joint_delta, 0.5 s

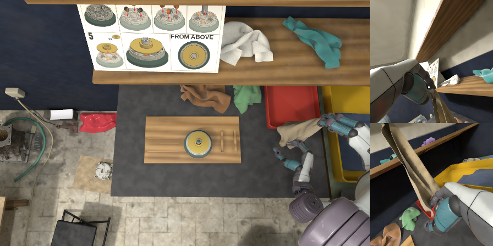R joints 82 36 -77 125 0 -85 147, 708 30 177, 59 60 -54, 71 -70 -1, 39, tips 21 28 153, 30 88 155, 6 88 154. L joints 159 -9 -135 96 80 -115 148, 742 1 444, 48 63 -61, -18 -61 -77, 0, tips 21 -53 151, 30 -69 154, 6 -67 152. Torso joints 452. Base. Camera 458 383 1209, 25 5 -97, 19 -98 0

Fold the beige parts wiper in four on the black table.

R500504503497503507498495t500503500i500498500m500499500 Lt502488495i499510496m500502499 B500500500
